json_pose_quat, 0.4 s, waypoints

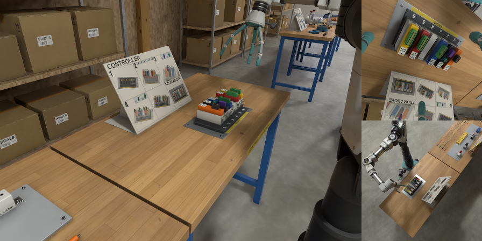R 281 -642 1109, 20 27 -94, 31 89 32, 175, tips 0 -97 200, 84 48 200, -84 49 200. Base. Camera 288 504 1398, 20 -86 -48, -97 -24 2
{"arm": {"position": [0.281, -0.642, 1.109], "rotation": [0.075, 0.174, 0.970, 0.152], "gripper": 0.175, "thumb": [0.000, -0.097, 0.200], "index": [0.084, 0.048, 0.200], "middle": [-0.084, 0.049, 0.200]}, "base": [0.000, 0.000, 0.000]}

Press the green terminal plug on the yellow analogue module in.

{"done": true}
